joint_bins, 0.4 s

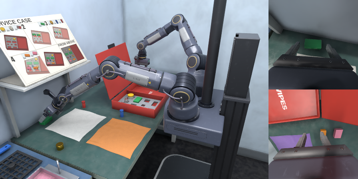R joints 31 39 23 87 -40 59 -80, 506 -354 107, -1 1 -100, 100 -3 -1, 49. L joints 8 72 -19 45 14 14 -18, 797 358 46, 70 9 -71, 13 -99 0, 95. Torso joints 485. Base. Camera -101 1014 657, 41 -81 -42, -90 -44 -3

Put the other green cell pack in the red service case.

131 158 123 80 127 136 109 113 128 128 128 128 128 128 128 221 128 128 128 128
